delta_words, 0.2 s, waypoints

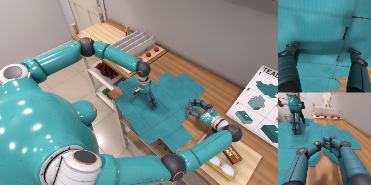R 245 704 510, -49 25 83, 82 -17 54, 0, tips 0 -6 145, 12 3 146, -12 3 146. L 5 770 606, 3 100 2, -61 0 79, 126, tips 0 76 145, 12 -76 146, -12 -76 146. Base. Camera 1646, -3 76 65, 100 4 0

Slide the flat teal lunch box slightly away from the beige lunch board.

R down 2t500501499i500499499m500499499 L left 18 down 3 near 7 ccw 2 tipleft 1t500499500i500503501m500503502 B500500500
